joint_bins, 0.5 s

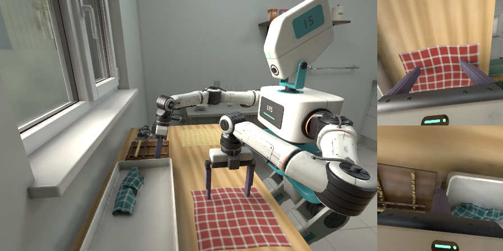R joints 96 -2 -92 41 -90 82 -139, 643 -4 33, 20 7 -98, -4 100 7, 0. L joints 85 58 -75 121 -87 100 -27, 384 243 24, 0 0 -100, -100 -2 0, 126. Torso joints 212. Base. Camera 561 803 485, -7 -94 -34, -100 8 -1

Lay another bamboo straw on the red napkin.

126 128 127 127 127 126 127 5 128 128 128 128 128 128 128 251 128 128 128 128
